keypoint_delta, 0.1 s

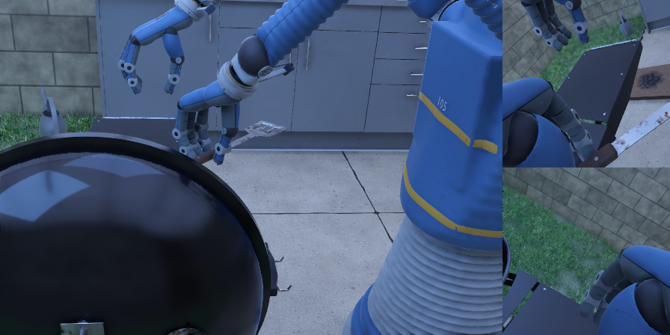R -244 540 1585, -3 100 -8, -99 -4 -10, 60, tips 26 32 198, 38 118 200, 7 118 200, -22 119 194. L -67 619 1337, -1 100 1, 78 1 -63, 17, tips 27 -51 198, 37 -96 199, 8 -93 199, -22 -89 194. Camera 1469, 2 44 90, 100 -5 0

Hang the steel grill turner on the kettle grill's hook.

R500500499496500500505500501t500500500i500500500m500500500r500500500 L544501498488501507517501495t501468489i499519493m500509496r500502499
